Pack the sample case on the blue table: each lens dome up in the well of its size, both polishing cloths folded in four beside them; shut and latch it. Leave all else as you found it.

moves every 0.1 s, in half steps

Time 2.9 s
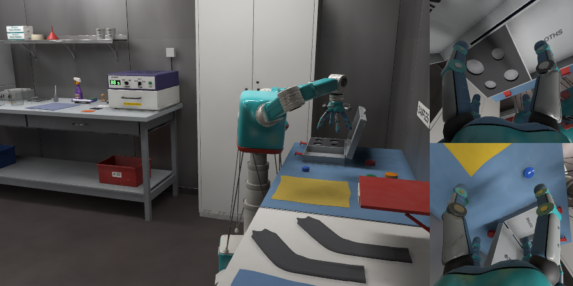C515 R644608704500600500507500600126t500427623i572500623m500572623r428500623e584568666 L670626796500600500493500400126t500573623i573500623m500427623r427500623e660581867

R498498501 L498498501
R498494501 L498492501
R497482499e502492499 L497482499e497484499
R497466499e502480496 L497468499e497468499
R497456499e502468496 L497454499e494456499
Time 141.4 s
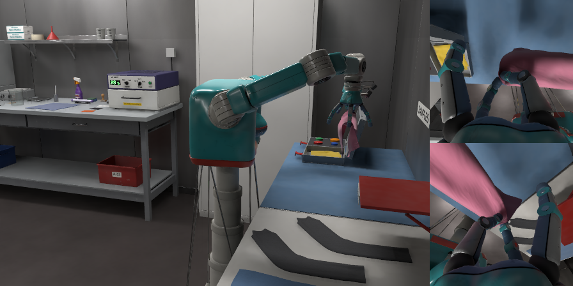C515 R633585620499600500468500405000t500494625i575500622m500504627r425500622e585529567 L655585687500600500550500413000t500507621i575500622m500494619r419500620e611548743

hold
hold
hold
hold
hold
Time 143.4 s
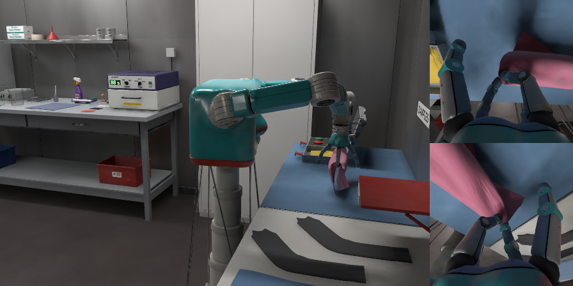C515 R625626622500600500468500405000t500494625i575500622m500504627r425500622e591546565 L648627689500600500550500413000t500507621i575500622m500494619r419500620e610567751

R451550516 L452550517
R451550516 L451550516
R449550517 L451550516
R451550516 L452550517
R451550516 L452552517
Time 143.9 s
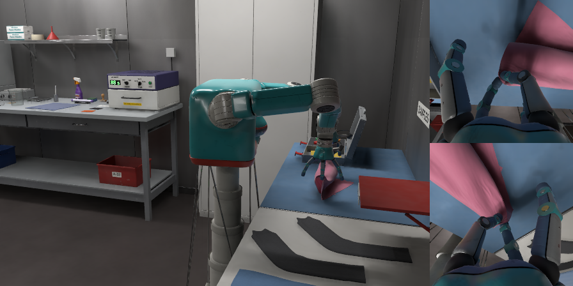C515 R612641627500600500468500405000t500494625i575500622m500504627r425500622e592552568 L635641693500600500550500414000t500507621i575500622m500494619r419500620e605573759

R452550517 L451550516
R451550516 L452550517
R449550517 L452550517
R449548517 L451550516
R455546515t500518489i501500500m500473484 L453546516
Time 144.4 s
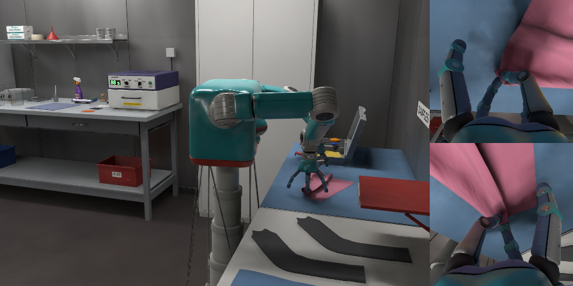C515 R598657632500600500468500405000t500494625i575500622m500504627r425500622e594560573 L621657698500600500550500414000t500507621i575500622m500494619r419500620e601580764

R472526509t500509493i506500497m500483491r494500498 L471528510
R489506502t500493497i512500494m500505497r489500494
Rt500480499i517500489m500518496r485500491 L499498498
Rt500479499i515500490m500525496r486500490
Ri509500492m500525497
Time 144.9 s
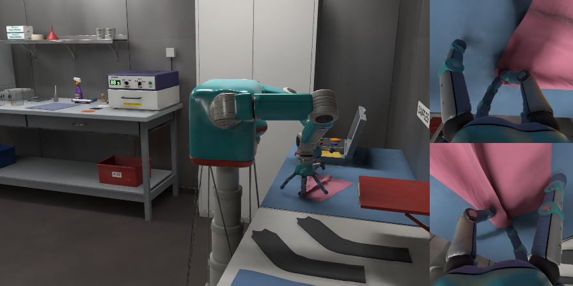C515 R595659632500600500468500405029t500476623i591500613m500518623r410500613e594562575 L618660699500600500550500414000t500507621i575500622m500494619r419500620e599582765

Rt500494500i506500494m500514500r493500495
Rt500499500i503500497
Rt500501500i503500497m500501501r497500498
Ri506500495
hold
hold
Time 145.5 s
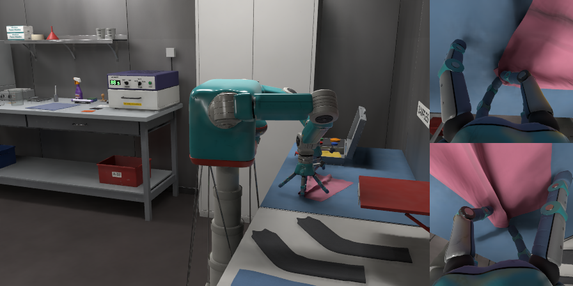C515 R596659632500600500468500405041t500473623i594500610m500527623r404500608e594562575 L618660699500600500550500414000t500507621i575500622m500494619r419500620e599582765

R498492501i502500498
R498484501
R498474501
R498466501e498472501
R502448499500498500500i502500498
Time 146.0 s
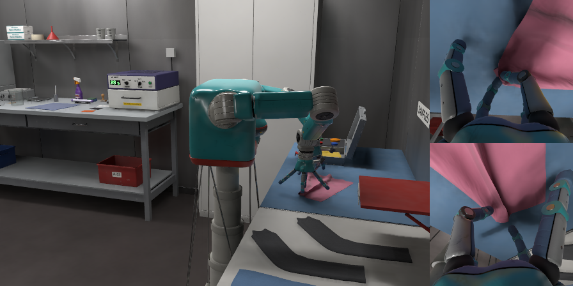C515 R596655633500600500468500405041t500473623i594500610m500527623r404500609e594558575 L619660699500600500550500414000t500507621i575500622m500494619r419500620e599582765

R509434499500494500500t500496500m500504500
R536436500500478500500t500495500
R563446502500462500500m500504500
R579456503500454500500
R585462502502450499500
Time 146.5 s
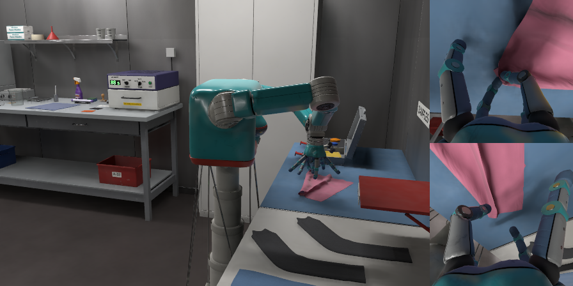C515 R608640633500600500492500400049t500468623i594500610m500531623r404500609e592551572 L619660699500600500550500414000t500507621i575500622m500494619r418500620e599582765

R587466501502446499500
R587466501500446500500
R583468503500448500500
R574470504501452497500
R547480503501468497500
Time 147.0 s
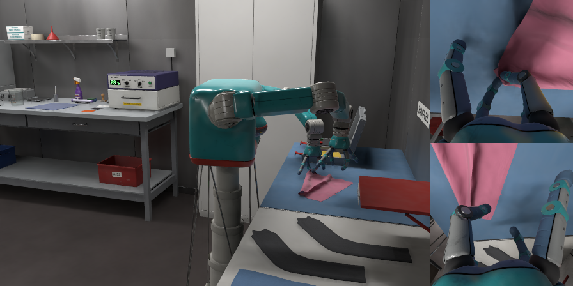C515 R631631633499600500539501408050t500468623i594500610m500531623r404500609e593555576 L619660699500600500550500414000t500507621i575500622m500494619r418500620e599582765

R519490500
R503496501
R500496500
hold
hold
R466518489500520500500t500503500i502500498m500497500 Lr496500498
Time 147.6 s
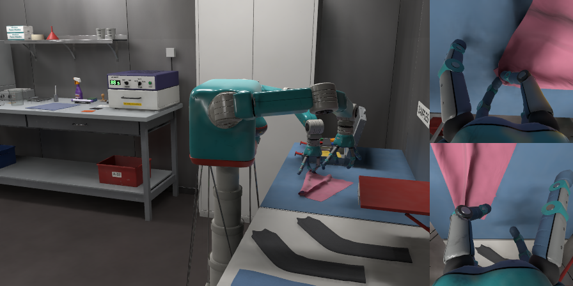C515 R633631633500600500542500409050t500468623i594500610m500531623r404500609e593556577 L619660699500600500550500414000t500507621i575500622m500494619r418500620e599582765

R435540478498542501500t500504499i501500499m500494498 Lt500497498i506500498m500504497r493500495
R423548474498552501500t500503500i502500498m500497500 Lt500510501i511500494m500490502r489500492
R423546474500552500500t500504499i502500498m500493498 Lt500518502i515500491m500480503r492500494
R424546476500552500500t500499501m500501501e495492474 Lt500519502i514500490m500478504r493500495
R430544477500548500500t500499501i503500497e496496479 L498496501m500484503r495500495
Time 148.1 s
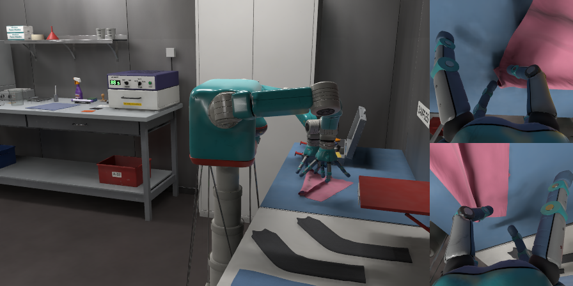C515 R615643627500600500501500400040t500473623i594500611m500526622r404500609e592554568 L619660699500600500550500414028t500522623i589500614m500480622r408500612e599582765

R455526486500530500500e499504491 L498490501t500505500i507500495m500493501r495500496
R482506495 L498484501t500501500i504500497
L500476500i503500498
L499468498t500502500m500498500
R500498500500502500500 L503446493502494499500
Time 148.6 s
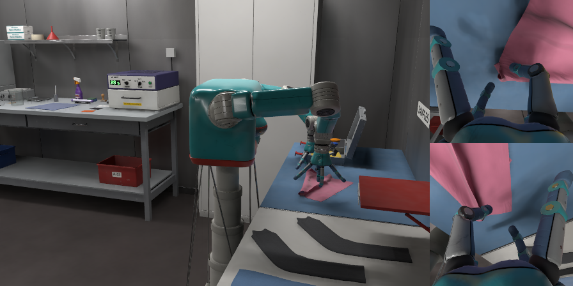C515 R609646625500600500488500401044t500471624i594500611m500528623r404500609e592554566 L619655699500600500550500414040t500527623i596500609m500473623r405500610e599580766

R498498501 L512430485501484497500e513460491
L534448464499460498500e525480472
L554478443498438501500e536512445
L563496435498430501500e540522430
L564500434500428500500
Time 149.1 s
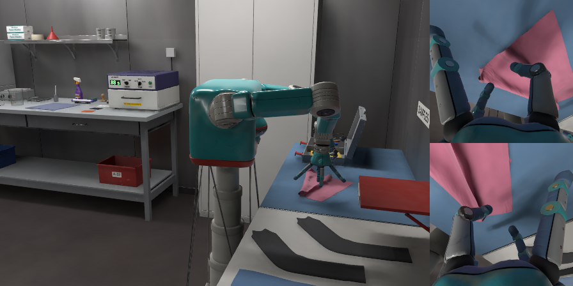C515 R609647625500600500487500401044t500471624i594500611m500528623r404500609e592555566 L631645686500600500585500447044t500529623i596500608m500472623r405500609e606577756

L564500434500428500500
L561500433499428498500
L559502437499428498500
L554500443500436500500
L534498464502460499500
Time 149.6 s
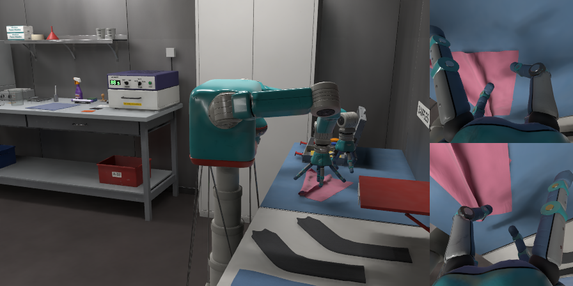C515 R609647625500600500487500401044t500471624i594500611m500528623r404500609e592555566 L648646669499600500600501508044t500529623i596500608m500472623r405500609e614582735

L513498484501484497500
L502498499499496498500
L498498501
hold
hold
R499532503 L501534504
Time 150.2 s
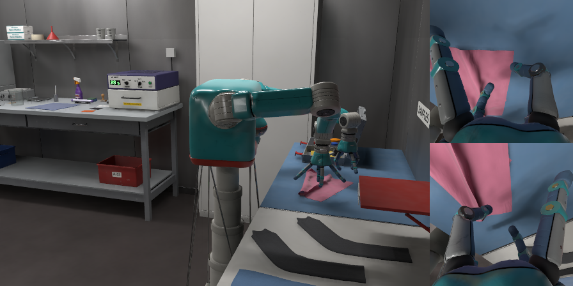C515 R609647625500600500487500401044t500471624i594500611m500528623r404500609e592555566 L649646668500600500599500511044t500529623i596500608m500472623r405500609e615582732

R499566506 L504566509
R499566506 L503566508
R501544502 L499546503
R497530499 L497532499
R497524499 L497524499
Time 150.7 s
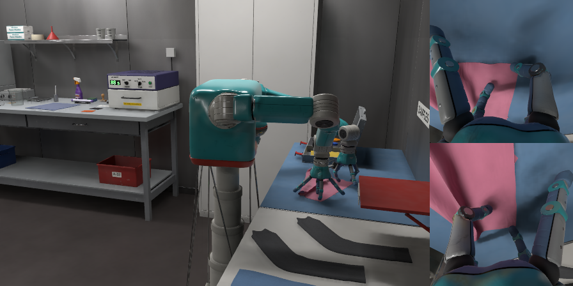C515 R610660625500600500487500401044t500471624i594500611m500528623r404500609e593565569 L649660670500600500599500511044t500529623i596500608m500472623r405500609e613590730

R500512500 L498512501
hold
hold
R500508500t500504500m500496500 L498506501t500497500m500503500
R499508503t500505500 L496506501t500493498i498500502m500510497r501500501
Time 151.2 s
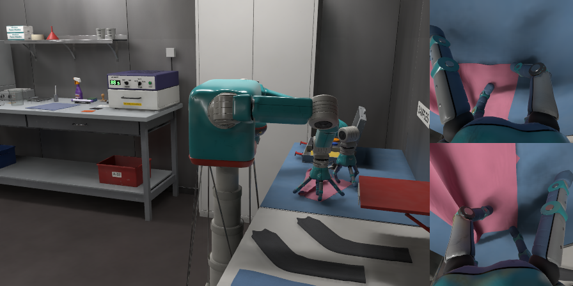C515 R610661626500600500487500401043t500473623i594500611m500530623r404500609e593566570 L649662669501600500599500511043t500529623i596500608m500472622r405500609e613590730

R501508504m500500501 L493506500t500487496i495500504m500517494r504500503
R500508507t500505500 L490506499t500485495i493500506m500519493r507500505
R500508507t500505500m500499500 L488504500t500487495r506500505
R500508507t500505500m500499500 L491502501t500491497i495500504m500509497r505500504
R500508507t500505500m500499500 L493498500t500494499i494500504m500506499r506500504
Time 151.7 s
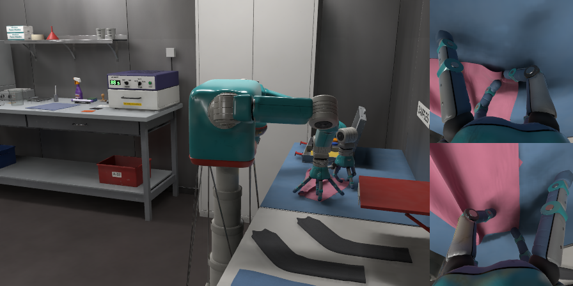C515 R610661627500600499487499401042t500479623i594500611m500535623r404500609e593566571 L647663669500600500599500511010t500515618i590500614m500491616r411500614e612591731

R500508507t500505500m500499500 L493496500
R500508507t500505500m500499500 L493498500t500496500m500504500r504500503
R500508507t500505500m500499500 L493498500t500495499i496500503m500505499r505500503
R500508507t500504500m500499500 L494498499t500494499i495500503m500506499
R500506507t500504500m500499500 L494498499t500494499m500506498r501500501
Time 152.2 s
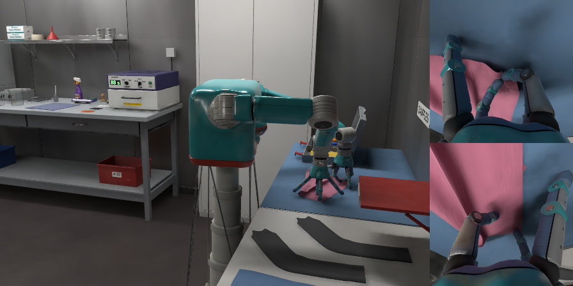C515 R610662629500600499487499401042t500487623i594500611m500542623r404500609e594566573 L645663669500600500599500511000t500509619i582500619m500496617r419500620e612591731

R500506507t500504500m500499500 L493498500t500493498i499500500m500507497r501500500
R500506507t500504500m500499500 L493498500t500492497i499500500m500509496
R500506507t500503501m500499500 L493498500t500492497i499500501r500500499
Rt500503501m500499500 L492498498i497500502m500510495r502500501
R499502503t500503501m500499500 L494496499t500491496i497500501m500511494r504500502
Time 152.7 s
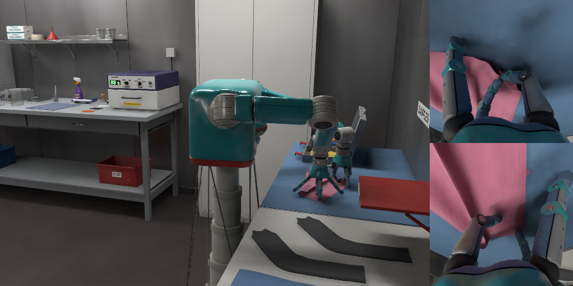C515 R610662631500600499487499401041t500493622i594500611m500548623r404500609e594567574 L644662669500600500599500511000t500508620i580500620m500495619r419500619e612591732

R498498501t500503501m500499501 L497494499i501500499r505500502
R499494498t500504500m500499500 L500490500i501500499
R499490498t500505500 L500486500t500491495i498500500m500512492
R498478501t500505500 L498476501i497500501
R498468501t500502499i502500498m500495500 L498468501i497500501
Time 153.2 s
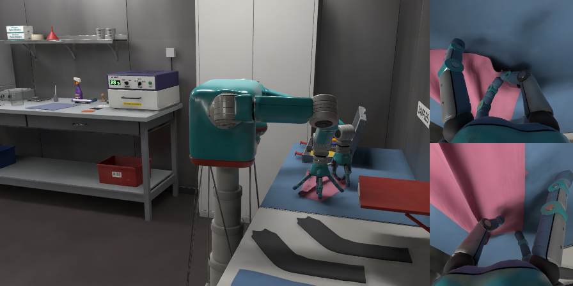C515 R610659631500600500487500401034t500500623i594500611m500547623r404500609e594565574 L644659669500600500599500511000t500507621i577500621m500495620r425500622e613589733

R498466501t500507495i500500499m500486499r502500502 L500466500i498500501
R497470499t500501500i502500498m500495500r500500499 L499468498
R499480498t500496501i503500497m500495500 L497480499
R500490500m500496501r499500499 L498490501
Rt500496501
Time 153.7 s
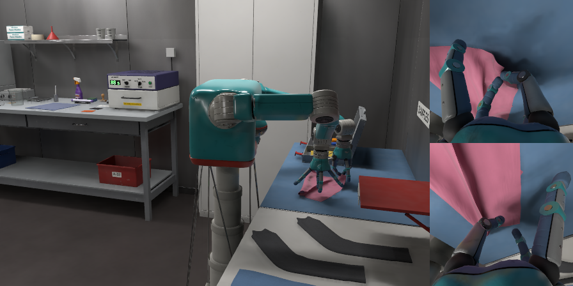C515 R610654631500600500487500401026t500498623i592500612m500537623r406500611e594562572 L644654669500600500599500511000t500507621i575500622m500495620r424500621e613586734

R498496501m500495500
Rm500495500
Rm500494500
Rm500495500
Rm500495500
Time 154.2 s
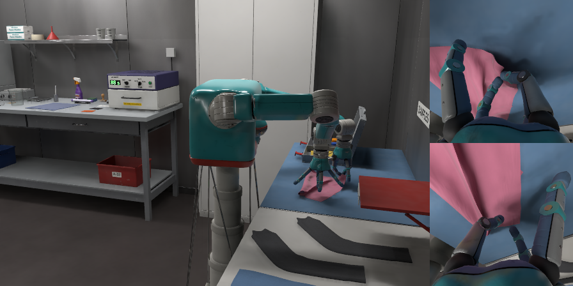C515 R610654631500600500487500401019t500497623i592500612m500530623r405500610e594561572 L644654669500600500599500511000t500507621i575500622m500495620r424500621e613586734

Rm500495500
Rm500495500
Rm500495500
Rm500495500
Rm500495500
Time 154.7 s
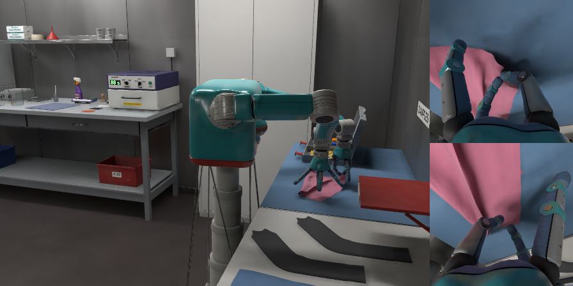C515 R610654631500600500487500401013t500497623i592500612m500523623r405500610e594561572 L644654669500600500599500511000t500507621i575500622m500495620r424500621e613586734

Rm500495500
Rm500494500
Rm500494500
Rm500494500
Rm500494500
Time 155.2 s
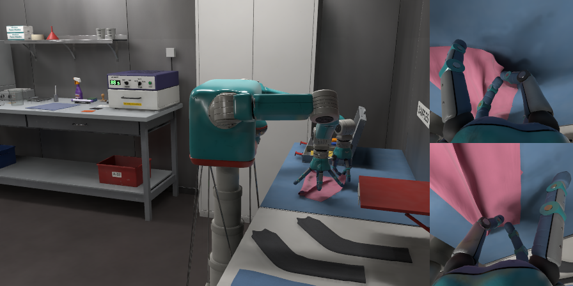C515 R610654631500600500487500401005t500497623i592500612m500516624r405500610e594561572 L644654669500600500599500511000t500507621i575500622m500495620r424500621e613586734

Rm500494500
R498500497t500491500i502500498m500499499r498500498e501498502
R495508484t500480500m500509499e500498493
R493516476t500477500m500516500
R496518479t500481500i505500496 L497498499
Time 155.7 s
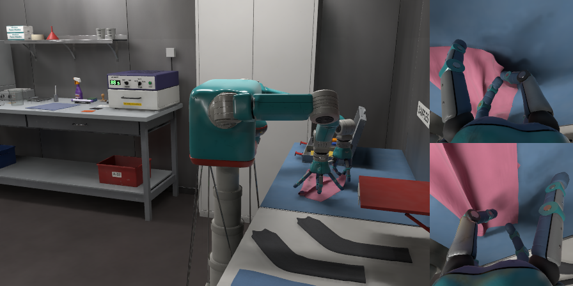C515 R610656627500600500487500401030t500478623i591500613m500522623r405500610e593562571 L644654669500600500599500511000t500507621i575500622m500495620r424500621e613586734

R498516489t500490500
R498516497
R497518499
R499518498
R500514500t500506500m500494500
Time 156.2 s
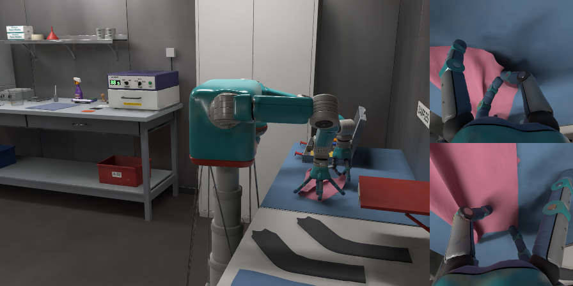C515 R610661626500600500487500401043t500472623i596500609m500528623r405500610e593565570 L644654669500600500599500511000t500507621i575500622m500495620r424500621e613586734

R498508504
R499506506m500499500
R500506507t500506499
R499506510t500506500
R499506510t500505500m500498499
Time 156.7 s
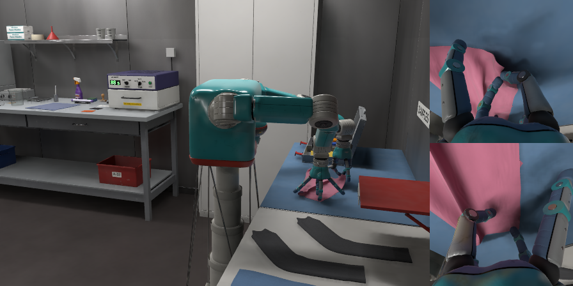C515 R610661628500600499487499401039t500480623i596500609m500533624r405500610e594566572 L644654669500600500599500511000t500507621i575500622m500495620r424500621e613586734

R498506508t500505500m500498499
R498506508t500505500m500498499
R498506508t500505500m500498499
R498506508t500505500m500499500
R498506508t500505500m500499500
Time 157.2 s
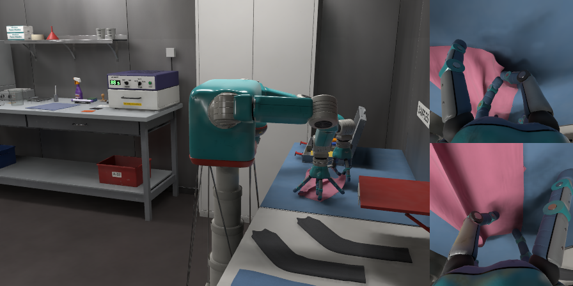C515 R610661629500600499487500401039t500487623i596500609m500539623r405500610e594566573 L644654669500600500599500511000t500507621i575500622m500495620r424500621e613586734

R498506508t500505500m500499500
R500506507t500504500m500499500
R500506507t500504500m500499499
R499506506t500504501m500499500
R499506506t500504501m500499500
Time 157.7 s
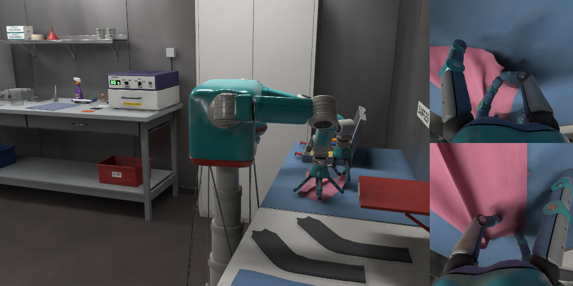C515 R610661631500600500487500401038t500494623i596500609m500545623r405500610e594567575 L644654669500600500599500511000t500507621i575500622m500495620r424500621e613586734

R499504506t500504500m500499500
R498502504t500504500m500499500
R498498501t500504500m500499500
R498494501t500504500m500499500
R498488501t500504497i499500500m500491499r499500499
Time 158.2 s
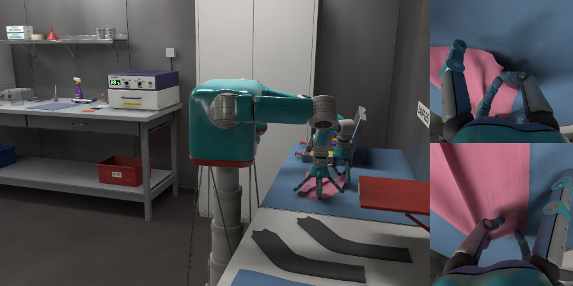C515 R611661632500600500487500401033t500500623i596500609m500546623r405500610e594567575 L644654669500600500599500511000t500507621i575500622m500495620r424500621e613586734

R497478499t500509494i497500502m500482498r502500502
R497470499t500512491i494500505m500476495r505500504
R498466501t500498503i503500497m500499501r498500498
R498470501m500498502
R498480501t500488506m500500502
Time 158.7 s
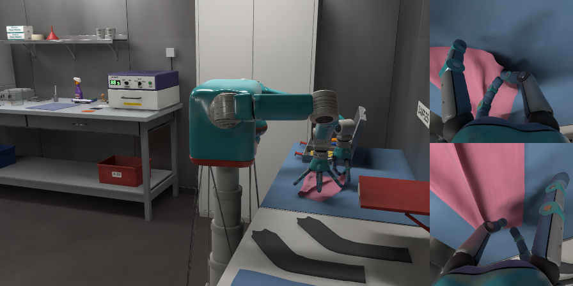C515 R610655632500600500487500401014t500504621i591500613m500532622r406500610e594562574 L644654669500600500599500511000t500507621i575500622m500495620r424500621e613586734

Rm500496501
Rm500495500
Rm500496500
Rm500495500
Rm500495500
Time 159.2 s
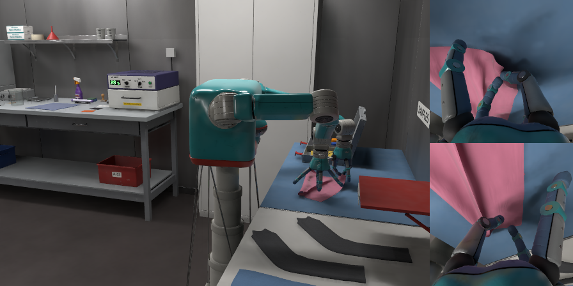C515 R610654632500600500487500401016t500497623i593500612m500526623r404500608e594561574 L644654669500600500599500511000t500507621i575500622m500495620r424500621e613586734

Rm500495500
Rm500495500
Rm500495500
Rm500495500
R499496498m500495500
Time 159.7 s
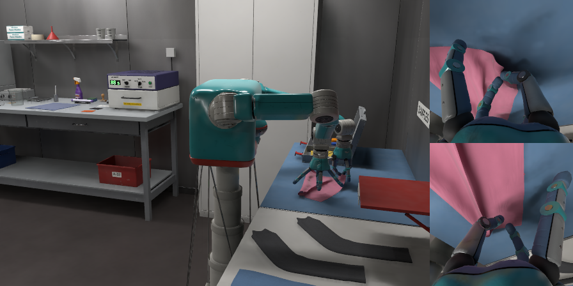C515 R610654632500600500487500401008t500497623i593500612m500519623r404500608e594561574 L644654669500600500599500511000t500507621i575500622m500495620r424500621e613586734

Rm500495500
Rm500495500
Rm500495500
R498498501m500495500
R497500495t500485501i502500498m500503500
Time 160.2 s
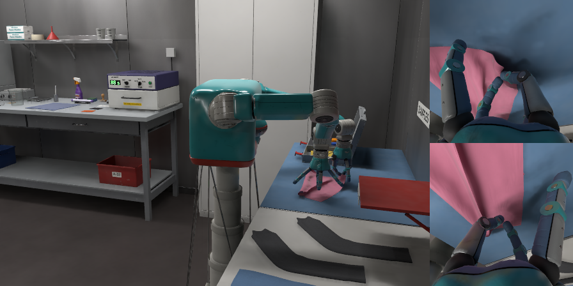C515 R610654632500600500487500401002t500497623i593500611m500513623r404500608e594561573 L644654669500600500599500511000t500507621i575500622m500495620r424500621e613586734

R497504485t500481500m500513500
R497508478t500478500m500517500
R496512476t500483500i502500498
R498512482i502500498
R498512489t500495500i502500498
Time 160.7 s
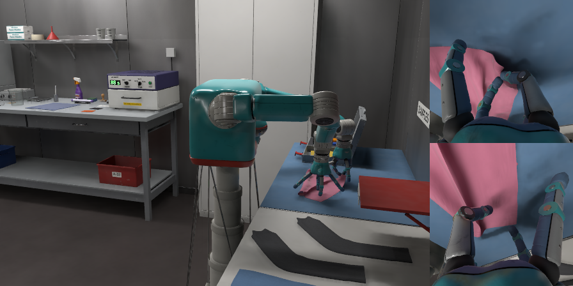C515 R610657627500600500487500401044t500471624i591500613m500529623r404500608e593563570 L644654669500600500599500511000t500507621i575500622m500495620r424500621e613586734

R498510497
R499510498
R500510500
R498512501
R498512501
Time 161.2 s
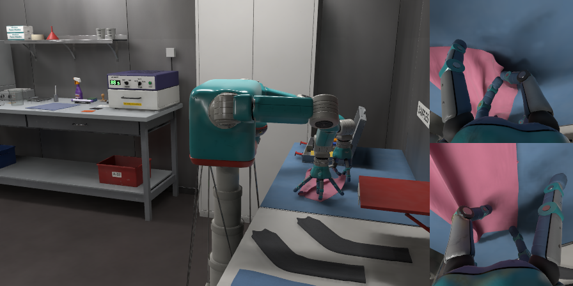C515 R610661626500600500487500401046t500470623i590500614m500529623r404500608e593565570 L644654669500600500599500511000t500507621i575500622m500495620r424500621e613586734

R498510501
R497508499
R497506499
Rt500504500i506500495m500496500
Rm500495500
Rt500505500i506500495
